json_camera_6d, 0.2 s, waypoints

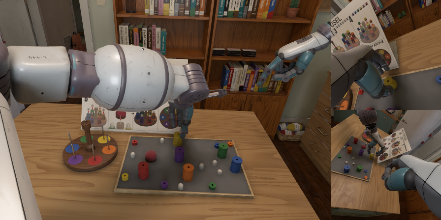R 392 -84 720, -3 86 51, -95 -18 25, 0, tips 44 96 117, 40 136 150, 8 50 80. L 51 63 785, -2 86 51, 27 49 -83, 46, tips 21 -25 153, 34 -91 155, 9 -91 154. Camera 530, 3 -86 -50
{"right": {"position": [0.392, -0.084, 0.720], "rotation": [-0.301, 0.476, -0.826, -0.953, -0.177, 0.245], "gripper": 0.000, "thumb": [0.044, 0.096, 0.117], "index": [0.040, 0.136, 0.150], "middle": [0.008, 0.050, 0.080]}, "left": {"position": [0.051, 0.063, 0.785], "rotation": [0.962, -0.121, 0.244, 0.271, 0.494, -0.826], "gripper": 0.046, "thumb": [0.021, -0.025, 0.153], "index": [0.034, -0.091, 0.155], "middle": [0.009, -0.091, 0.154]}}

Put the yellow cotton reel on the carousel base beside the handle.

{"right": {"position": [0.392, -0.084, 0.720], "rotation": [-0.301, 0.476, -0.826, -0.953, -0.177, 0.245], "gripper": 0.000, "thumb": [0.044, 0.096, 0.117], "index": [0.040, 0.136, 0.149], "middle": [0.008, 0.049, 0.080]}, "left": {"position": [0.049, 0.070, 0.788], "rotation": [0.962, -0.121, 0.244, 0.271, 0.494, -0.826], "gripper": 0.046, "thumb": [0.021, -0.024, 0.153], "index": [0.034, -0.091, 0.155], "middle": [0.009, -0.091, 0.154]}}
